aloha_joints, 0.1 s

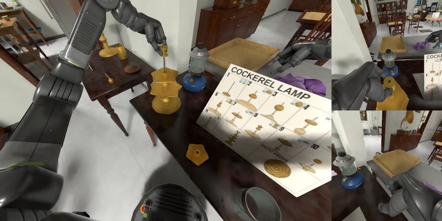R joints 109 57 -82 76 97 -59 36, 659 -310 243, 6 50 -86, 99 -12 0, 29, tips 15 16 125, 15 77 125, 7 43 74, -10 40 66, -22 39 60. L joints 95 33 -45 77 85 -85 29, 615 130 307, -17 -47 -87, -94 34 0, 7, tips 16 -30 124, 16 -60 125, 7 -45 63, -10 -43 56, -22 -42 51. Torso joints 166. Base. Camera 170 16 499, 60 16 -78, 21 -98 -4
[1.665, 0.580, -0.779, 1.336, 1.490, -1.478, 0.513, 0.07, 0.016, -0.030, 0.124, 0.016, -0.060, 0.125, 0.007, -0.045, 0.063, -0.010, -0.043, 0.056, -0.022, -0.042, 0.051, 1.903, 0.988, -1.434, 1.322, 1.695, -1.037, 0.623, 0.30, 0.015, 0.016, 0.125, 0.015, 0.077, 0.125, 0.007, 0.043, 0.074, -0.010, 0.040, 0.066, -0.022, 0.039, 0.060, 0.166, 0.000, 0.000, 0.000]

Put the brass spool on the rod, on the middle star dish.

[1.582, 0.610, -0.782, 1.392, 1.475, -1.422, 0.505, 0.00, 0.017, -0.044, 0.120, 0.018, -0.047, 0.121, 0.007, -0.045, 0.063, -0.011, -0.042, 0.057, -0.021, -0.041, 0.052, 1.903, 0.988, -1.434, 1.322, 1.695, -1.037, 0.623, 0.30, 0.015, 0.016, 0.125, 0.015, 0.077, 0.125, 0.007, 0.043, 0.074, -0.010, 0.040, 0.066, -0.021, 0.039, 0.060, 0.166, 0.000, 0.000, 0.001]
